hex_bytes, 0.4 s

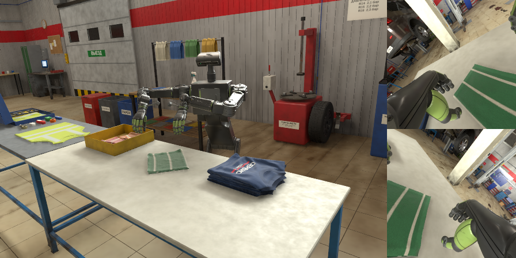R -369 530 1791, -2 99 -14, -20 -14 -97, 50, tips 15 15 124, 21 79 125, 4 79 125, -13 80 122, -28 82 110. L -132 536 1732, -3 99 -13, 30 14 95, 50, tips 15 -14 124, 21 -79 125, 4 -80 125, -12 -80 122, -28 -82 109. Base. Camera 729, -2 29 96, 100 6 0

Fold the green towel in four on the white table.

8088017FD8008008007B18008008008008008008008008008008008008008008007F88007FF80080080079680080080080080080080080080080080080080080080086C38EAD9
